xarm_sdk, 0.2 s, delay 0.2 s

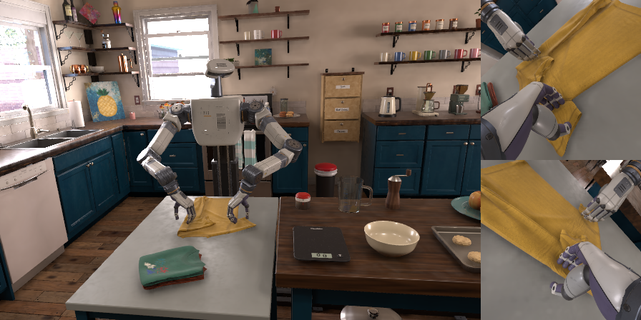R 569 -90 824, 2 -22 -98, -7 97 -22, 40, tips 15 20 124, 22 75 125, 4 74 126, -13 74 122, -28 77 109. L 551 179 822, -2 22 -98, -7 97 22, 39, tips 15 -20 124, 21 -74 126, 4 -74 125, -12 -75 121, -27 -77 109. Base. Camera 1918 365 1481, -96 -12 -27, -12 99 -4
right.set_servo_cartesian([569.3, -90.2, 824.2, -167.3, 0.0, -175.7])
right.set_gripper_position(355)
right.move_thumb(15.2, 19.5, 124.3)
right.move_index(21.5, 74.8, 125.2)
right.move_middle(3.8, 74.3, 125.7)
right.move_ring(-12.7, 74.5, 122.0)
right.move_little(-28.0, 77.0, 109.4)
left.set_servo_cartesian([550.8, 179.0, 822.4, 167.4, -0.2, -175.6])
left.set_gripper_position(349)
left.move_thumb(14.7, -19.5, 124.2)
left.move_index(21.3, -74.4, 125.6)
left.move_middle(4.0, -73.6, 125.3)
left.move_ring(-12.5, -74.8, 121.4)
left.move_little(-27.4, -76.5, 109.3)
base.move(0.0, 0.0, 0.0)

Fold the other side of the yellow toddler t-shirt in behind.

right.set_servo_cartesian([565.7, -90.9, 850.4, -168.8, 0.0, -175.7])
right.set_gripper_position(320)
right.move_thumb(15.2, 21.6, 124.3)
right.move_index(21.1, 74.4, 125.7)
right.move_middle(3.9, 73.1, 125.6)
right.move_ring(-12.7, 72.0, 122.0)
right.move_little(-27.5, 73.4, 109.4)
left.set_servo_cartesian([552.5, 181.2, 843.1, 168.4, 0.0, -175.6])
left.set_gripper_position(312)
left.move_thumb(14.7, -21.6, 124.2)
left.move_index(21.3, -73.2, 125.5)
left.move_middle(4.0, -72.5, 125.3)
left.move_ring(-12.5, -71.3, 121.4)
left.move_little(-27.4, -73.4, 109.3)
